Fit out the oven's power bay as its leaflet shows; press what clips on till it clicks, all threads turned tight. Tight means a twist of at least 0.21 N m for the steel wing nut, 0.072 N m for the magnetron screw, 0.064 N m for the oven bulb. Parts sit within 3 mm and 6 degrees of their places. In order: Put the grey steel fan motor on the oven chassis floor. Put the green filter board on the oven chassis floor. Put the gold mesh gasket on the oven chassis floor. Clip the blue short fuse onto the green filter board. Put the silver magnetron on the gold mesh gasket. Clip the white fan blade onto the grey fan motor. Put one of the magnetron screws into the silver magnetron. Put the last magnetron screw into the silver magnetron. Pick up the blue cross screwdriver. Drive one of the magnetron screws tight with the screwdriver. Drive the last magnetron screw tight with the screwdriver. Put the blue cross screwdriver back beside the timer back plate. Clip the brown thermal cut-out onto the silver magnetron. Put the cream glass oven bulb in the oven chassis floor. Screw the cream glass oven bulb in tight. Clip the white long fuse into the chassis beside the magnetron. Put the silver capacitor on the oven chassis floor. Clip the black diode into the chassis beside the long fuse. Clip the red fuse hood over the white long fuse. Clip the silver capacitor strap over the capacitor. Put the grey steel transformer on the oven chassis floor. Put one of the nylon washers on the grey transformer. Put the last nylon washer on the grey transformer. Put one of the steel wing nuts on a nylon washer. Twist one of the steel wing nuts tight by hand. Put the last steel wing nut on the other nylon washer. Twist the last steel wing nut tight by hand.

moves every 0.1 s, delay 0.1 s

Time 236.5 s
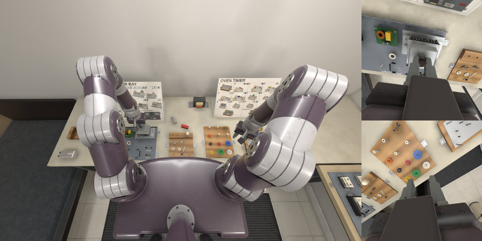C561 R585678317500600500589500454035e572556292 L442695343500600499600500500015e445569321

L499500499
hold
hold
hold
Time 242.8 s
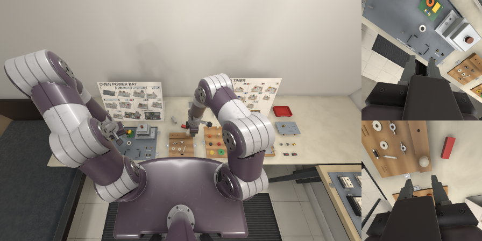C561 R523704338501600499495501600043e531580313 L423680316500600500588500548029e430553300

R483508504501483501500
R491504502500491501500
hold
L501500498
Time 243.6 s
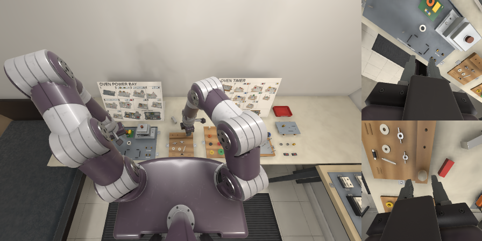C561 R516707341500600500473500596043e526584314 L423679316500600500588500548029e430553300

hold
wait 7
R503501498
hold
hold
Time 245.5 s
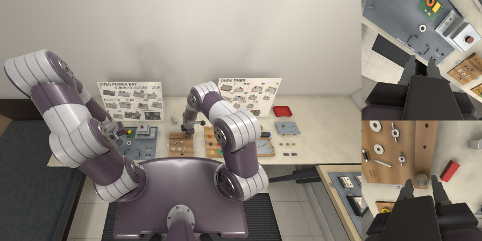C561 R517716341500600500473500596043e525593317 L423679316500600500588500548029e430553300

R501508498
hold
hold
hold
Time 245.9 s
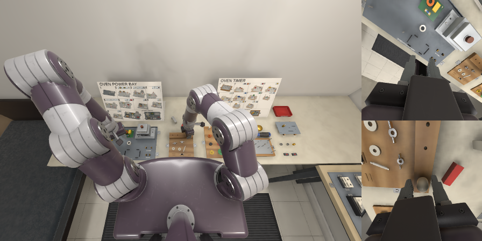C561 R517719341500600500473500596043e525595318 L423679316500600500588500548029e430553300

R501500498500500500496
hold
R501501499500500500496
hold
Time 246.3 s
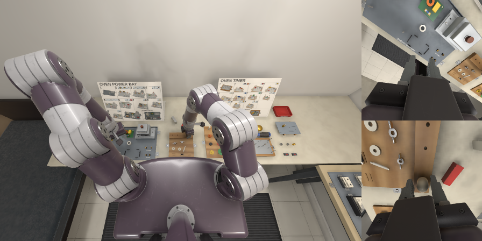C561 R517719341500600500473500596039e525595318 L423679316500600500588500548029e430553300

R501500499500500500496
hold
R501500498501500500496
hold
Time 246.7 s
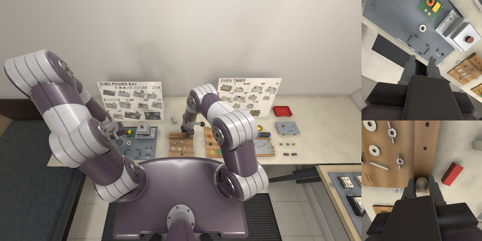C561 R517719341500600500473500596027e525595318 L423679316500600500588500548029e430553300

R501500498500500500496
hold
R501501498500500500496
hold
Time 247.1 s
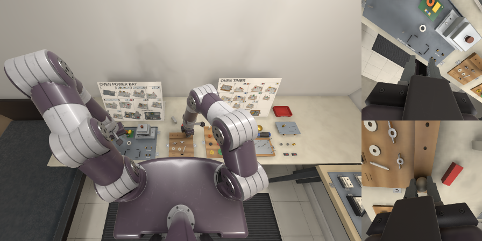C561 R517719341500600500473500596024e525595318 L423679316500600500588500548029e430553300

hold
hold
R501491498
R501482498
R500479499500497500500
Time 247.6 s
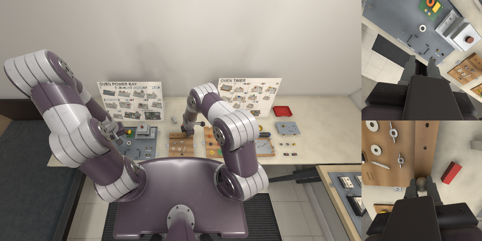C561 R517715341500600500473500596023e526591317 L423679316500600500588500548029e430553300

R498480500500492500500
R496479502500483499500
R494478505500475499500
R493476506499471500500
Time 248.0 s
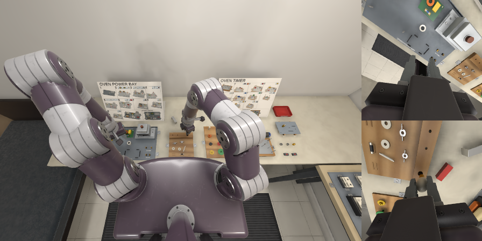C561 R515707342500600501456500590024e526585315 L423679316500600500588500548029e430553300

R492474506500469500500
R492473505500468500500
R492474505500469500500
R492476505500471500500
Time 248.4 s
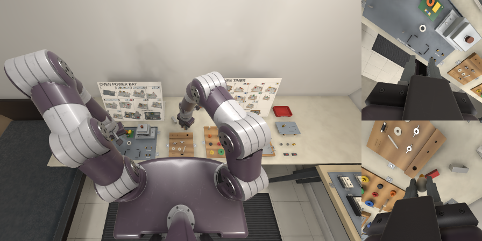C561 R512696345500600500420500560023e525577312 L423679316500600500588500548029e430553300

R493479504500475500500
R495484503500480500500
R497489502500486500500
R499495500500493500500
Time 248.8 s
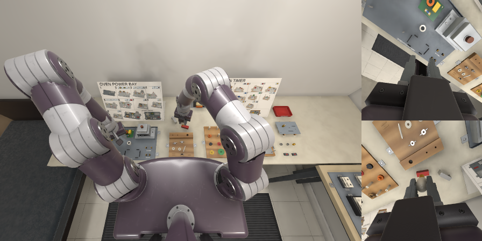C561 R509687348500600500404500529023e525571310 L423679316500600500588500548029e430553300

hold
hold
hold
B499502500
B497509500
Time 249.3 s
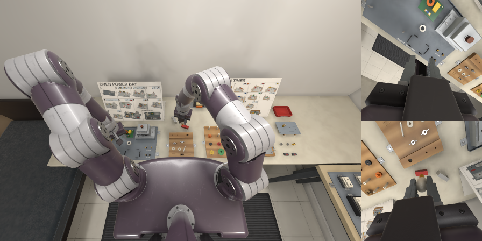C561 R508686348500600500403500525023e525571309 L423679316500600500588500548029e430553300

B493518500
B489528500
B486537500
B483545500
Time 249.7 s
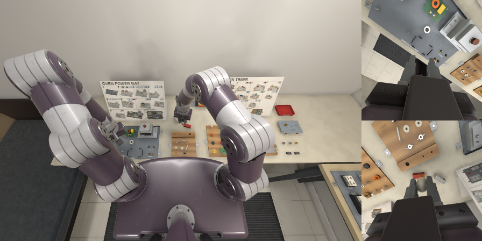C562 R508687347500600500403500525023e523570308 L422679316499600500588501548029e428553299

B480552501
B478557501
B477560500
B476563500
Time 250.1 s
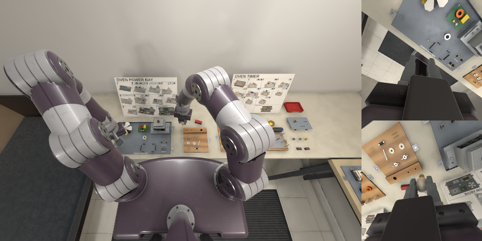C561 R508686348500600500403500525023e525570309 L423679316500600500588500548029e430553300

B476564500
B476562501
B477560501
B479556500
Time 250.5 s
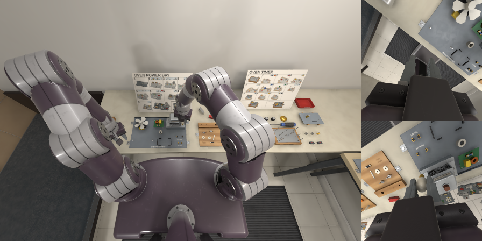C561 R509686348500600500403500525023e526571309 L423680316500600500588500548029e431553300

B479551500
B480543501
B483535500
B489526500
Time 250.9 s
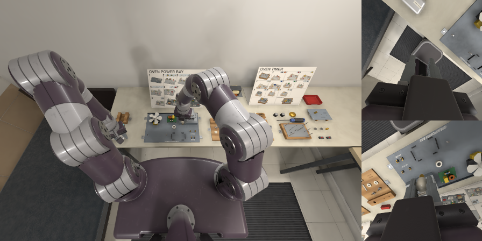C560 R509686353501600501403500525023e525573317 L424680321500600501588499548029e431555308

B495517500
B499508500
hold
hold
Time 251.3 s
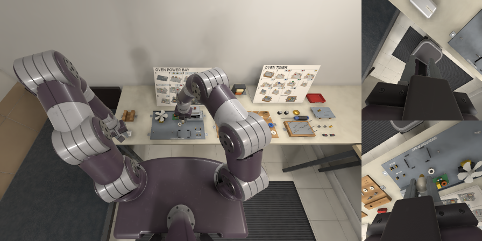C561 R510687354500600500403500525023e527574318 L424680322500600500588500548029e432555309

hold
hold
hold
hold
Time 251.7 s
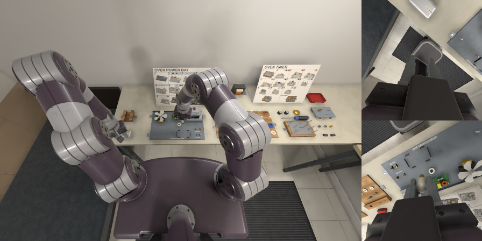C561 R508687354500600500403500525023e525574318 L423680322500600500588500548029e430555308

hold
hold
hold
R499510503
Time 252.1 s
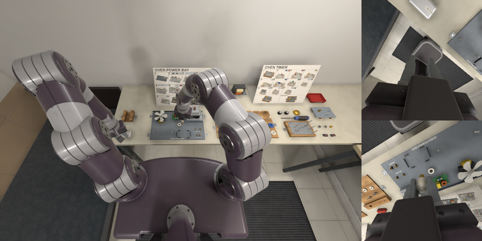C561 R508687354500600500403500525023e525574317 L423680322500600500588500548029e430555308

R496521508
R493531514
R492537518
R492539517
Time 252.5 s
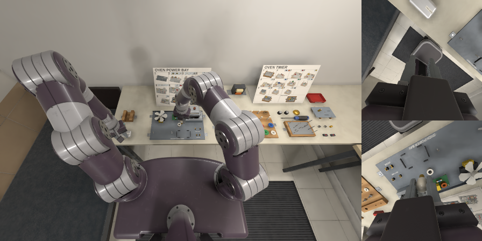C561 R507695358501600500403501525023e523582322 L423680322500600500588500548029e431555309

R493536516
R495528512
R497519509501500501500
R498510504
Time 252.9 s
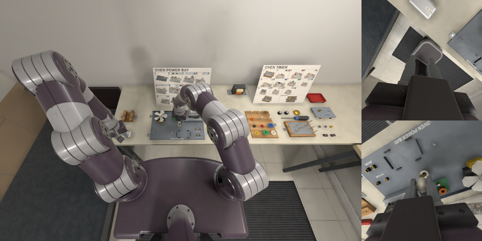C561 R503710364501600499403501525023e521598327 L423680322500600500588500548029e431555308

hold
R501501499
hold
hold
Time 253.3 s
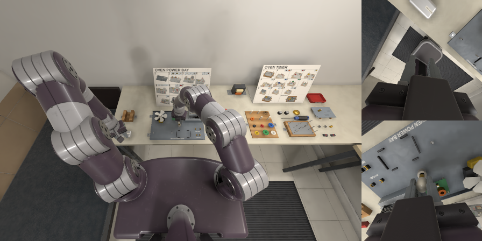C561 R503712366500600500403500525023e520600328 L423680322500600500588500548029e431555308

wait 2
R501501500
R501503501
R501505501
R501505500
R501505500
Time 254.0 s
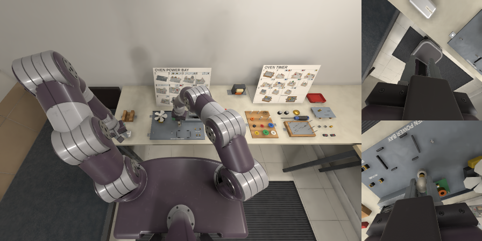C561 R503713366500600500403500525023e520602328 L423680322500600500588500548029e431555308

R501506499
R501506499
R500505499
R501505500
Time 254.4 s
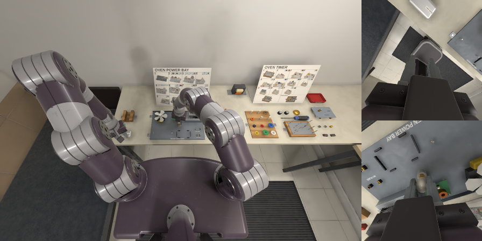C561 R503715366500600500403500525023e520604328 L423680322500600500588500548029e431555308

R501505499
R501504499
hold
R501500499
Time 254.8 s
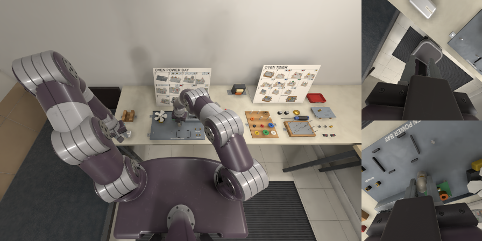C561 R503717366500600500403500525024e520605329 L423680322500600500588500548029e431555308

hold
hold
hold
hold
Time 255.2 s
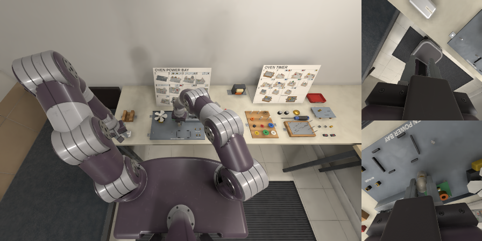C561 R503717366500600500403500525023e520605328 L423680322500600500588500548029e431555308

hold
R501501500500513500500
R501501499500527500500
R501501499500540500500
R501501499500550500500
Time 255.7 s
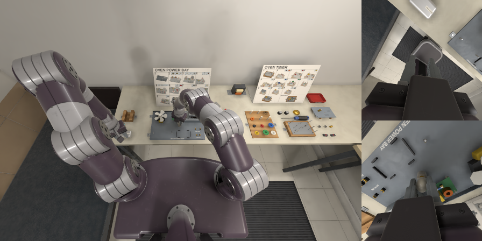C561 R503717366500600500414500550023e520605329 L423680322500600500588500548029e431555308

R501501499500554500500
R501501499500555500500
R501501499500555500500
R501501499499555500500
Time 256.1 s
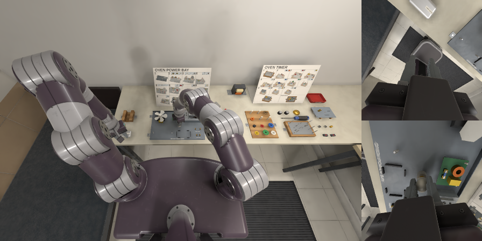C561 R503717366500600500488500599023e520605328 L423680322500600500588500548029e431555308

R502501499499555500500
R501501499500555500500
R501501499500555500500
R501502499499555500500
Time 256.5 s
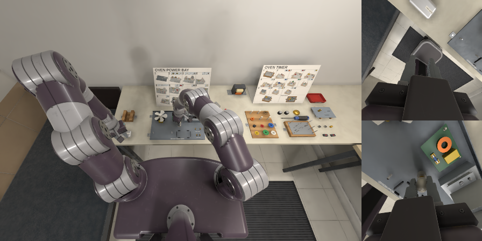C561 R503717366501600500557499582023e520605329 L423680322500600500588500548029e431555308

R501502499499555500500
R501502498500555500500
R501502498500556500500
R501502498500555500500
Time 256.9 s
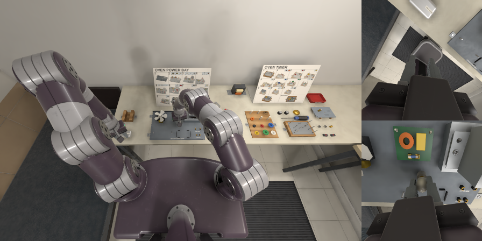C561 R503717366501600500599499513023e520606329 L423680322500600500588500548029e431555308

R501502498500555500500
R501502498500555500500
R501502498500555500500
R501502499500555500500
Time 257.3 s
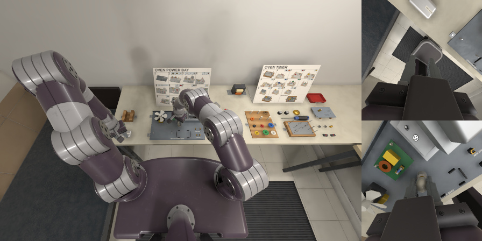C561 R503717366501600500577499436023e520606329 L423680322500600500588500548029e430555308

R501502499500556500500
R501502499500556500500
R501502499500555500500
R501502499500552500500
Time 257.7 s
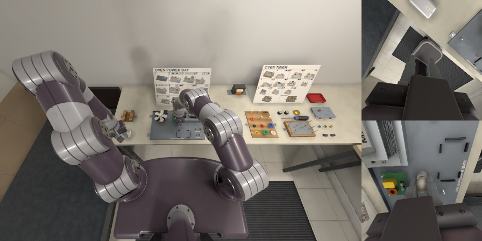C561 R503717366501600500503500400023e520606329 L423680322500600500588500548029e431555308

R501501499500536500500
R501501499500520500500
R501501499500512500500
R501501499500510500500
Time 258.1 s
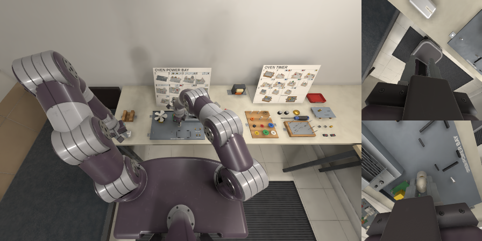C561 R503717366501600500457500410023e520606329 L423680322500600500588500548029e431555308

R501501499500510500500
R501501499500509500500
R501501499500505500500
hold
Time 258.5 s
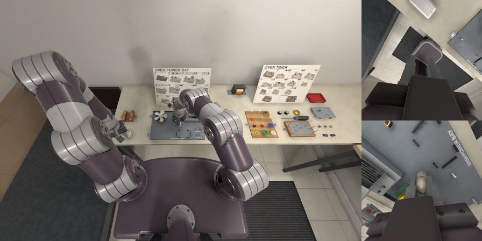C561 R503717366500600500445500416023e520606329 L423680322500600500588500548029e431555308

hold
R501502499500501500510
hold
hold
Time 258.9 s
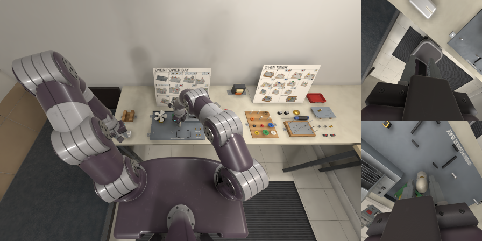C561 R503718366501600500444500417033e520606329 L423680322500600500588500548029e431555308

hold
R500500499500492500500
R500500499500480500500
R501500499500465501500
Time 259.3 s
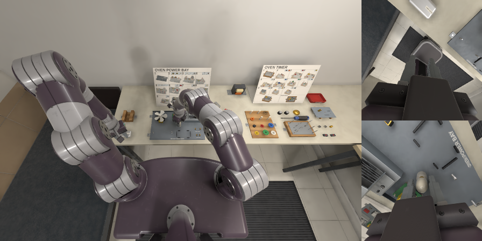C561 R503718366501600500456500410033e520606329 L423680322500600500588500548029e431555308

R501501499500452501500
R501501499501445500500
R501501499501442500500
R501500499500442500500
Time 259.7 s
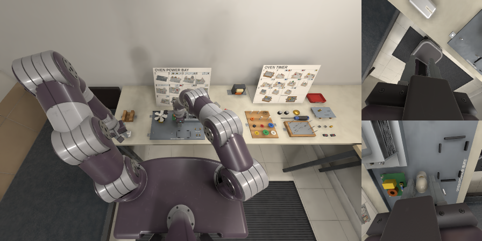C561 R503718366500600500522500403033e520606329 L423680322500600500588500548029e431555308

R501501499500442500500
R501501499500442500500
R501501499500442500500
R501500499500442500500
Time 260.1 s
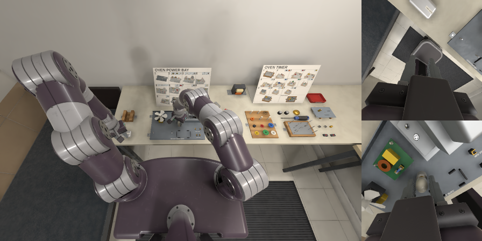C561 R503718366500600500589500455033e520606329 L423680322500600500588500548029e431555308

R501500499500442500500
R501500499500442500500
R501501499500443500500
R501501500500443500500
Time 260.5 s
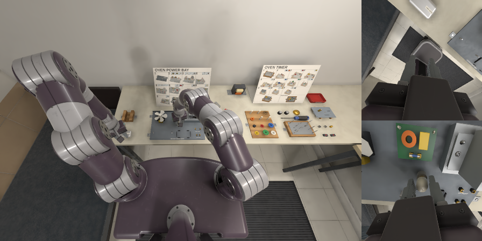C561 R503718366500600500592500539033e520606329 L423680322500600500588500548029e431555308

R501501500500442500500
R501500499500442500500
R501500499500442500500
R501500499501442500500
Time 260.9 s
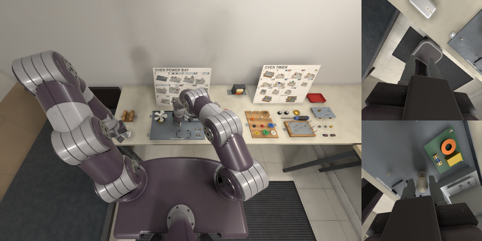C561 R503718366501600499518500598033e520606329 L423680322500600500588500548029e431555308

R501501499501442501500
R500501499500442501500
R501501499500442500500
R501500500501442500500
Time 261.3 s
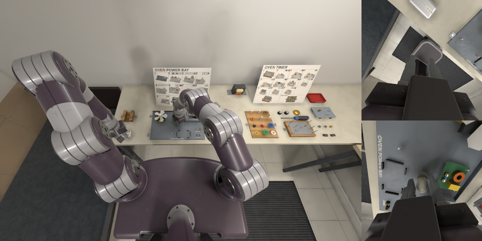C561 R503718366500600499445500584033e520606329 L423680322500600500588500548029e431555308

R501500499501442500500
R501501499500448500500
R501501499500458500500
R501500499500473500496
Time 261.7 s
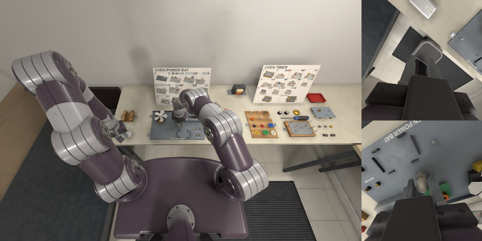C561 R503718366501600500402501518033e520606329 L423680322500600500588500548029e431555308

R501500499500488500500
R501501499500498501496
R501501499500500501496
R501500500500500500496
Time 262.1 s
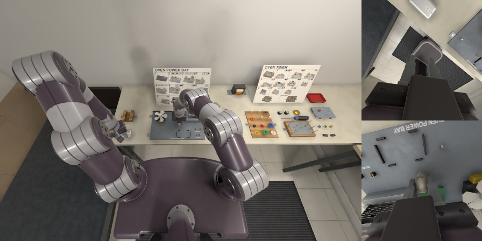C561 R503718366500600499400500500025e520606329 L423680322500600500588500548029e431555308

R501500500501500500496
hold
R501500500500501500496
R501500500500508500500
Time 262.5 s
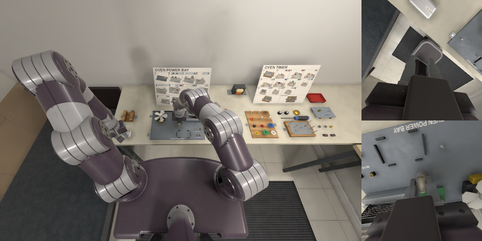C561 R503718366500600500400500500024e520606329 L423680322500600500588500548029e431555308

R501500499500520500500
R501500500500535500500
R501501500500548500500
R501501499500555500500
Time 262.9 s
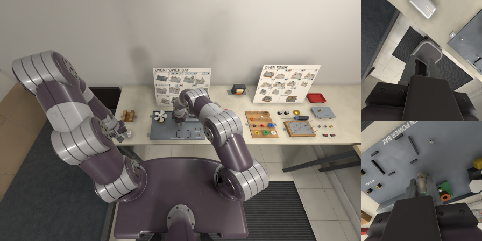C561 R503718366500600500408500539023e520606329 L423680322500600500588500548029e431555308

R501501499500557500500
R502501499500558500500
R502501499500558500500
R502501499499558500500
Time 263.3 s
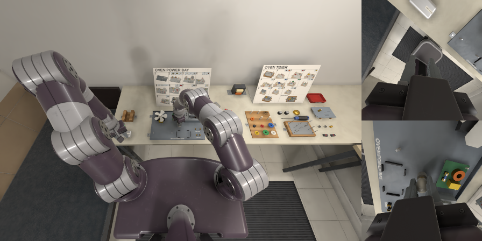C561 R503718366500600500470500595023e520606329 L423680322500600500588500548029e431555308

R502501499499558500500
R502501499500558500500
R502501498500558500500
R502501498499558500500
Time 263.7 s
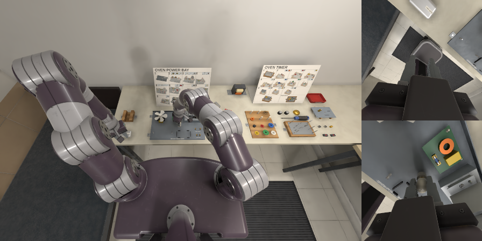C561 R503718366500600500554500584023e520606329 L423680322500600500588500548029e431555308

R502501498499558500500
R502501498499558500500
R501501498499558500500
R501501498500558500500
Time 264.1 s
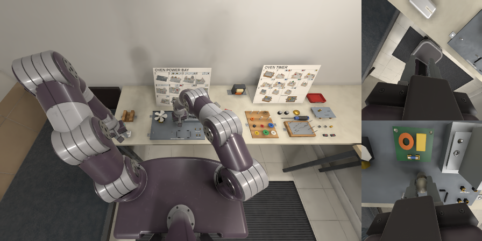C561 R503718366501600500599499513023e520606329 L423680322500600500588500548029e431555308

R501501498500558500500
R501501498499558501500
R501501498500558501500
R501501498500558500500
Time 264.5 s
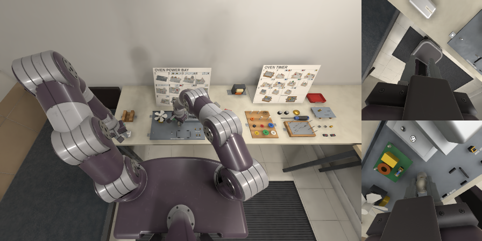C561 R503718366500600500565500424023e520606329 L423680322500600500588500548029e430555308

R500501498500558500500
R500501498500558500500
R500501498500558500500
R500501499500552500500e502501497 Le501497499
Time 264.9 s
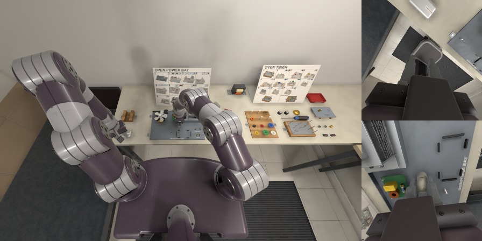C561 R503718366501600500484500401023e519606329 L423680322500600500588500548029e430555308

R500501499500542500500
R500500499500527500500
R500500499500512501500
hold
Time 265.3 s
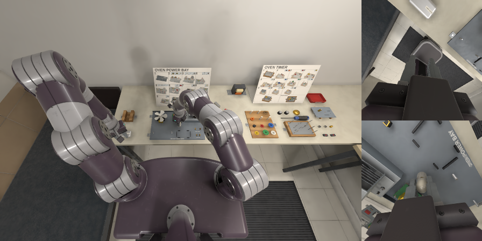C561 R503718366501600500445500417023e520607328 L423680322500600500588500548029e430555308

R500500499500500500500
hold
hold
R500500499500500500510
